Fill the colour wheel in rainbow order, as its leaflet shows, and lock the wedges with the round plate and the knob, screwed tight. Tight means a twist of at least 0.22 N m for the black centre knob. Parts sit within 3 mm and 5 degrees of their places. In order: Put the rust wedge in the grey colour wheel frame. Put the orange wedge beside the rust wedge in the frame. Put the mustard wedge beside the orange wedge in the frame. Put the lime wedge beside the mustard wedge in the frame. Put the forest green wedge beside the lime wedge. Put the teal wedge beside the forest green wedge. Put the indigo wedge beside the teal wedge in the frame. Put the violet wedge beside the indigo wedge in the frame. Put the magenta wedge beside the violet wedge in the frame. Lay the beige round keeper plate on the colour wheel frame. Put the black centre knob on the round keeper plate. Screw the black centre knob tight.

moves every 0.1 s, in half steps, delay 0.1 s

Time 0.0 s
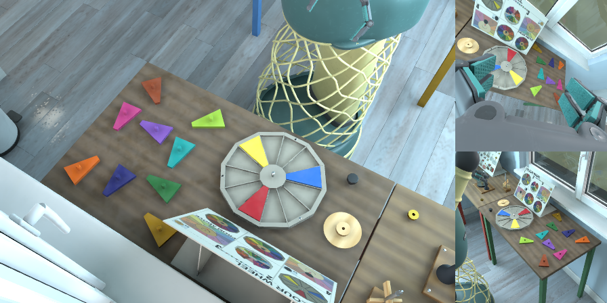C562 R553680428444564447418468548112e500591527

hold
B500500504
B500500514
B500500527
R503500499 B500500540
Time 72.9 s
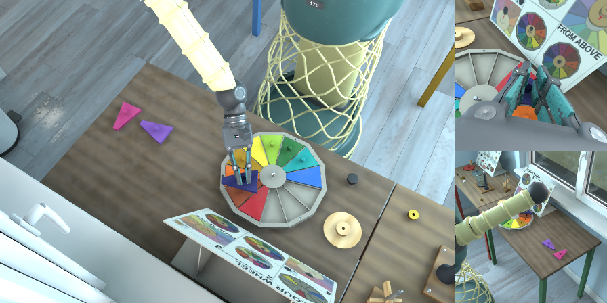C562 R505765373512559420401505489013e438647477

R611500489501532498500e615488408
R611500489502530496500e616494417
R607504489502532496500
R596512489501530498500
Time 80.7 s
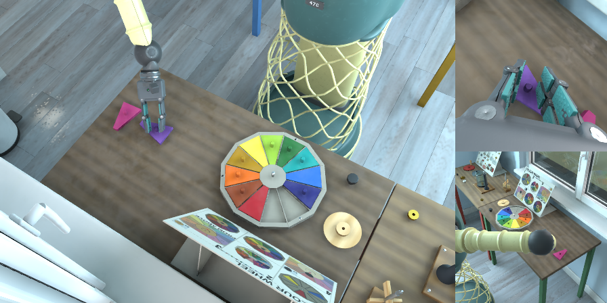C562 R432783427505565424400500494031e403660550

R500500500500500500469
hold
hold
R503498499
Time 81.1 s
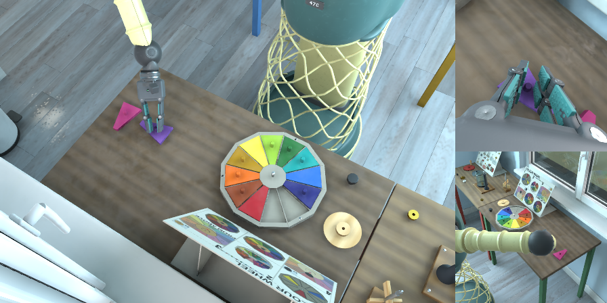C562 R431783427505565424400500494013e403660550

R503496499
R503480499
R503460499
R512436492
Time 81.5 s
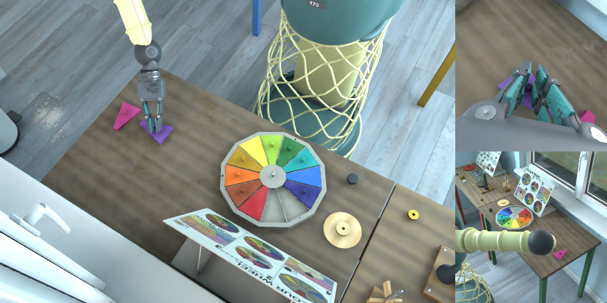C562 R432782427505565424400500494013e403659550

R527424481500504500500
R552436464500508500500e537422439
R575460451500510500500e539436408
R587484443498512499500
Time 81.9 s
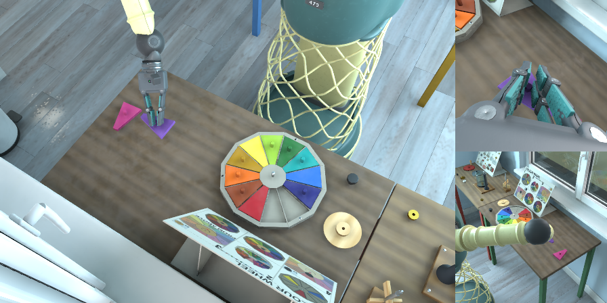C562 R438768423503565424400501497013e409645545

R590494441498514499500
R590498442498512499500e538486384
R590498442496512498500e545490384
R591500443496512498500e548494388
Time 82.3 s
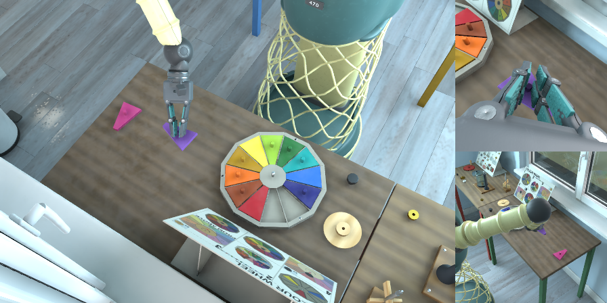C562 R456765410496564424400501506013e417638521

R594500442498512499500e554496388
R591498443498512499500e560498393
R589498444497512497500e567498398
R590498442497512497500e570500401
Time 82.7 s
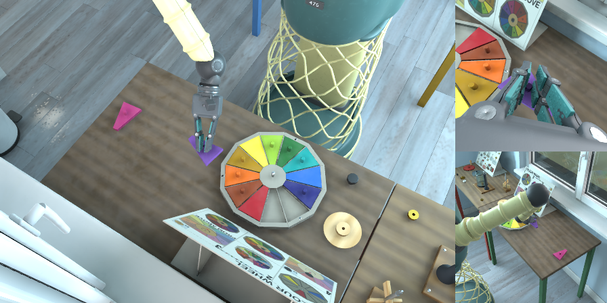C562 R476766398489563423401502516013e429637496

R590500442498514499500e576504402
R589500444498514499500e577504411
R589498444498512499500e578506418
R589498444498512499500e580508423
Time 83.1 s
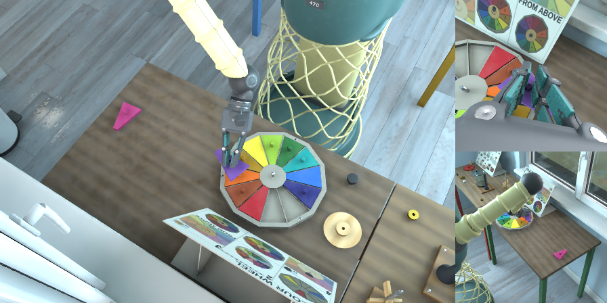C562 R495766385482562424403504526013e446637475

R589498444498512499500e583510427
R589500444497512497500e583512433
R589500444497512497500
R586502445498512499500
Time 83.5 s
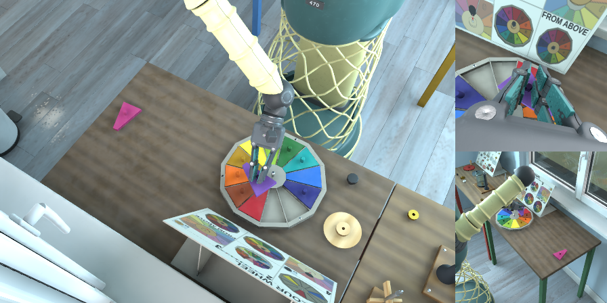C562 R514766373476562425406505535013e464639459

R583506448498512499500e582524446
R573518455499510497500e570532452
R559528462499508497500e557538459
R535532478498506499500
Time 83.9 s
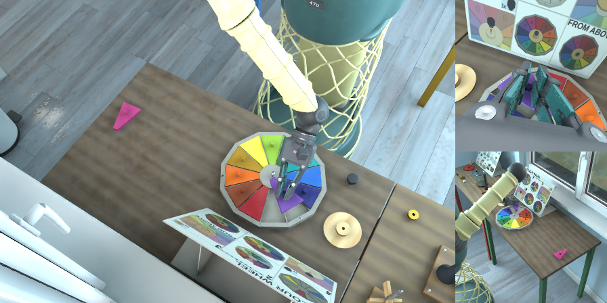C562 R532768361469561427410506543013e481644447

R517528492
R505514498
R502504501
hold
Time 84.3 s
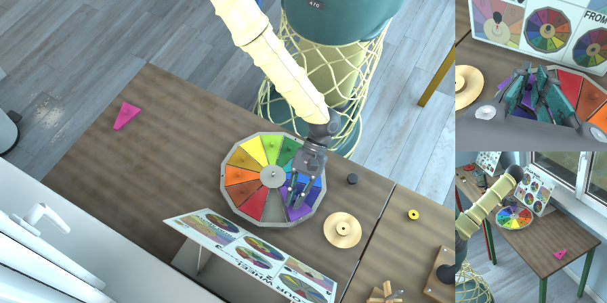C562 R537773358468561428411507546013e487651442

hold
R497500501
hold
R499504502
R498514504500498500500
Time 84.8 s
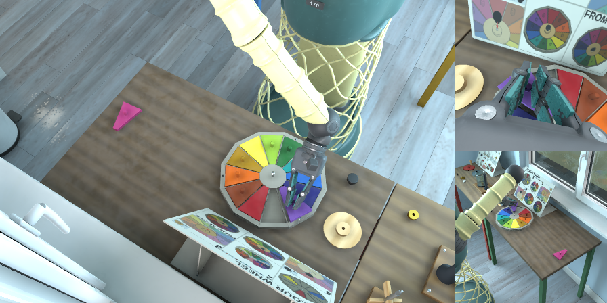C562 R537774358468561427411507545013e486651442

R498520506
R497520503
R497514503
R498508506
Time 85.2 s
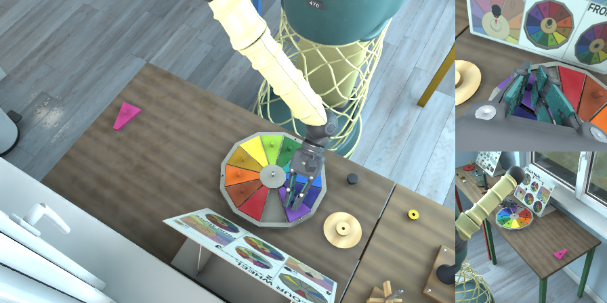C562 R536777359469561427411507545013e486653441

R496502509
R495500511
R495500507504500502500
R497506501508500506500
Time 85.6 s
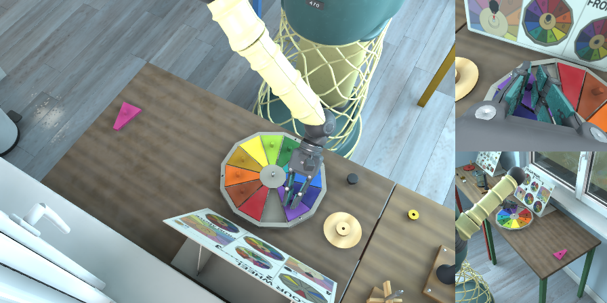C562 R536778360469561427411508545013e485654441

R500508500512500507500
R500510500510500507500
R500508500508498506500
hold
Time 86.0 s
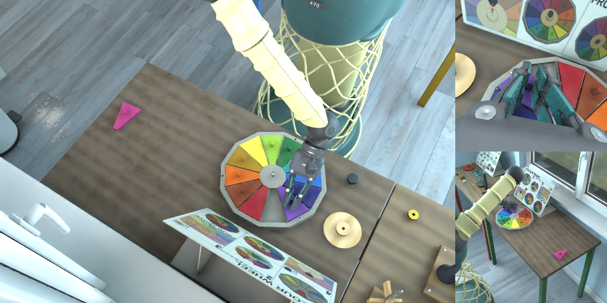C562 R536780360466565432411501545013e488653441

R498502504502500501500
hold
hold
R498502504502500501519
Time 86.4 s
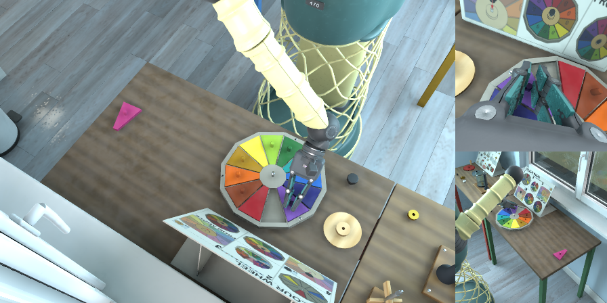C562 R536780360466565432411500545013e488653441

hold
hold
hold
R503490499e508488501
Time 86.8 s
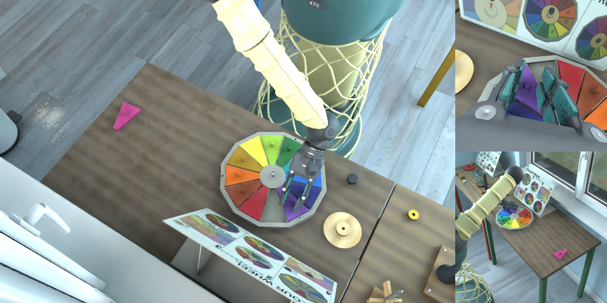C562 R536780360466565432411500545032e488653441

R503472499
R488456508500504500500
R462450523500514500500
R436458538500524500504
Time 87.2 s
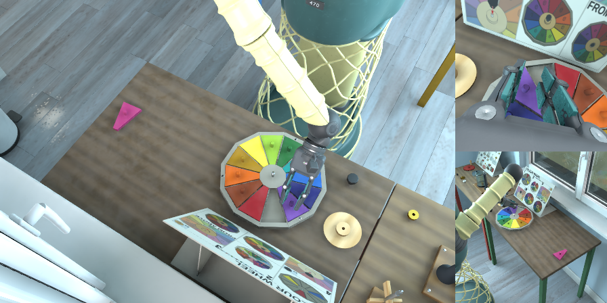C562 R535775361465565433411500546032e488648443

R421476547500530500500e471470527
R414492555499532502505
R409498555499534502500
R406502558500536500503
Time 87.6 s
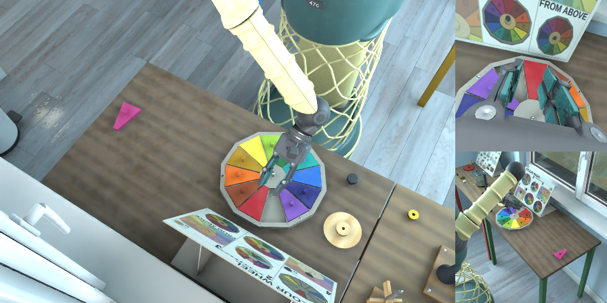C562 R519769370452565441422500563038e481642448

R406504558502536501500e463494521
R409504557502536501500e465494520
R410502558501536503500
R410504558499536502505
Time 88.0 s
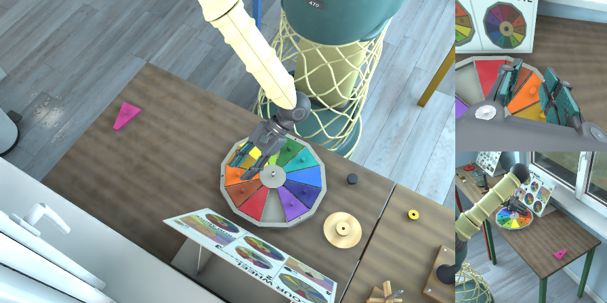C562 R499769383439565455441500581041e472640454

R409504557500536500500
R409502557502534501503
R410502559502534501500
R412502558500536500500e459500530
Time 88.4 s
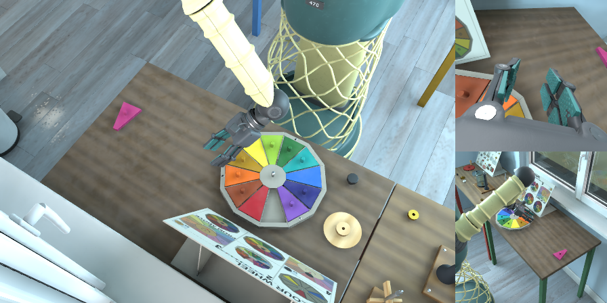C562 R479769395429565472464500593049e461640460

R409502557501536503500
R409502557501536503505
R410502558500536500500
R410502558500534500500
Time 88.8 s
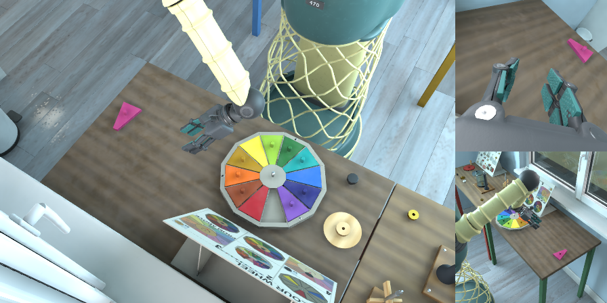C562 R458770409424565494492500600054e448641470

R410502558502534501500
R411502556502534501505
R411502556499534502500
R413502557499534502500
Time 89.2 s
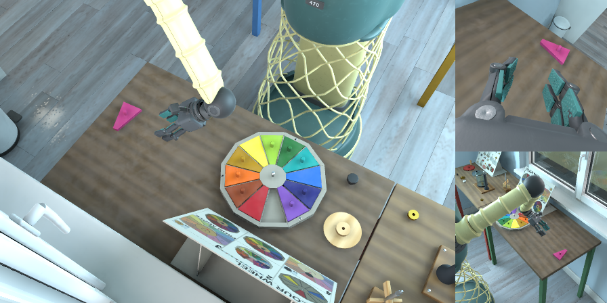C562 R440770420425565511515500599059e440641477

R413500557502534501503
R414500555502534501505
R413502557500534500500
R419504553500532500500
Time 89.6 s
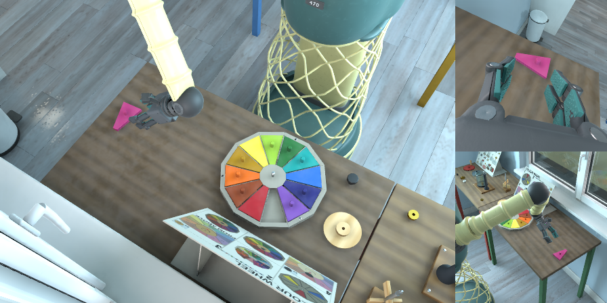C562 R421771432430565530540500592064e431643487

R425506549502528501500
R443508537502522501503
R464510524499514502500
R482508512499508502500
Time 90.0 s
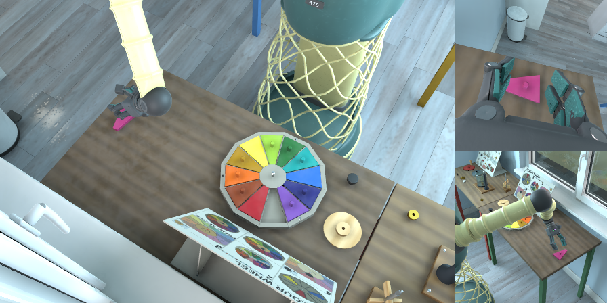C562 R405772443438565544558500581067e424647496

hold
hold
hold
R502512501500500500479
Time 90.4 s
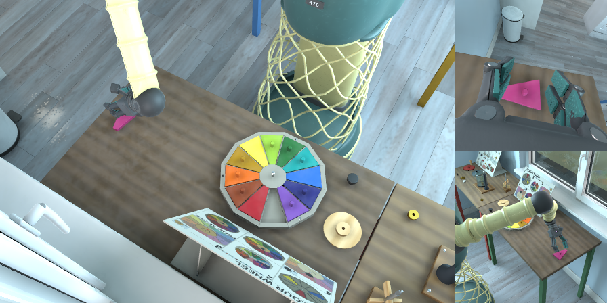C562 R402773444440565546561500579067e423648497

R500526500500500500466
R500534500
R501534498500500500485
R503528499
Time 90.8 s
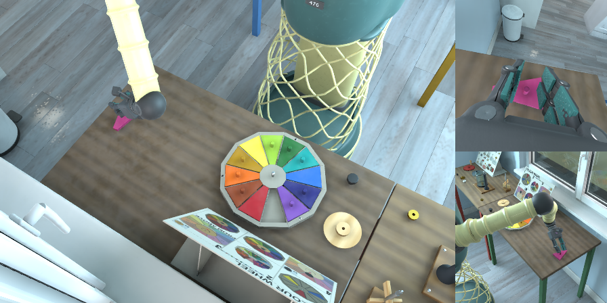C562 R402778444440565547561500579033e422651495

R502520501
R500510500
hold
hold
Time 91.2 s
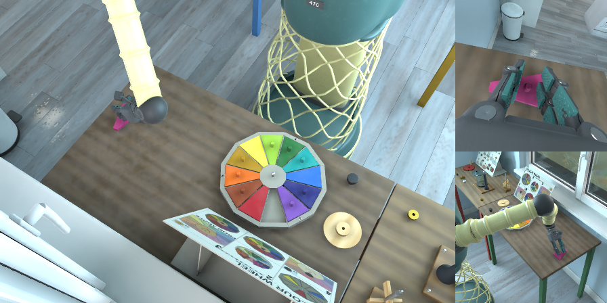C562 R402783444440565547561500579032e422654493

R502498501500498500468
hold
hold
hold
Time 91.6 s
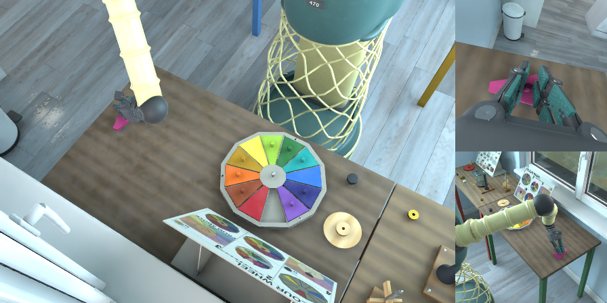C562 R402783444439565546561500580013e422654493

R501496498
R501480498
R503460499
R509434495500494500500
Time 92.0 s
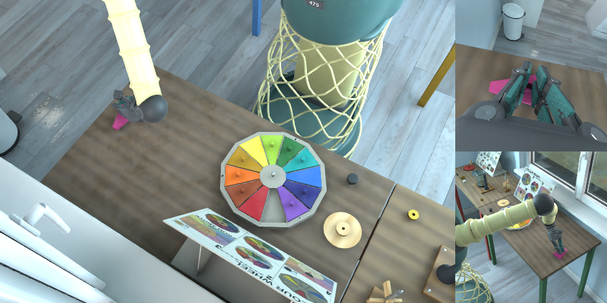C562 R402780444439565546561500580013e422653493

R518422488500486500500
R529438478499476502500
R539464469499468502500
R543486466500464500500
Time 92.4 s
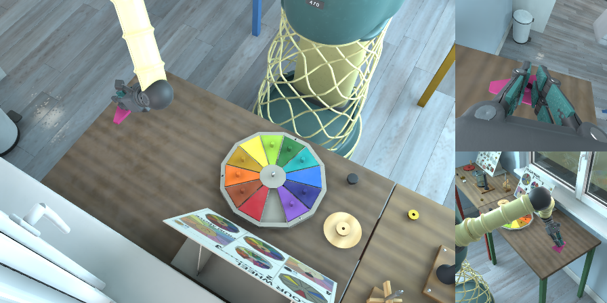C562 R407766441433565537549501587013e425642498

R545496467500462500500
R545500467499462502500
R545500467498462499500
R545500467498462499500
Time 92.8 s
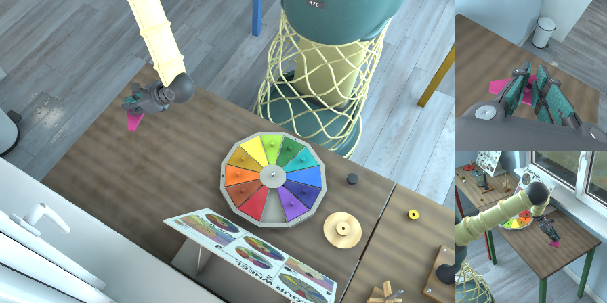C562 R417766433425564516522501597013e430637495

R544498469498464499500
R544500469497464501500
R545498467499462502500
R545498467499462502500
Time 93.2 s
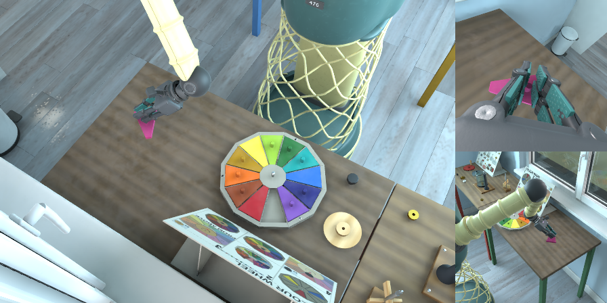C562 R426766426423564494495502600013e433635493

R545500467498462499500
R542500468498462499500
R542500468498464499500
R545500467499462502500
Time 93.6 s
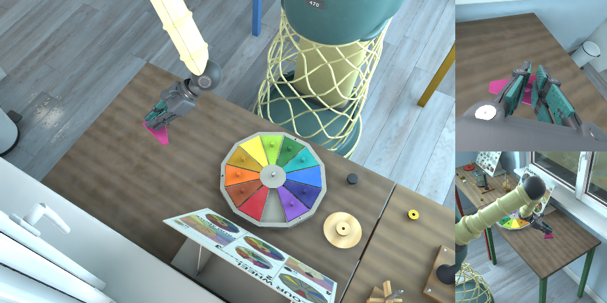C562 R436765419428564473467503594013e435633491

R545498467499462502500
R545500467498462499500
R544500469498462499500
R544500469497462501500
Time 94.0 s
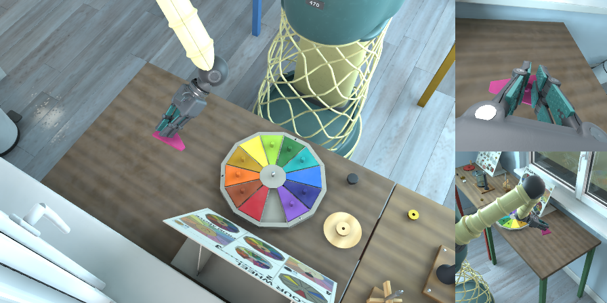C562 R446765412438563453442503581013e435632491

R545500467497462501500
R545500467499462502500
R545498467499462502500
R545498467497462501500e496504505
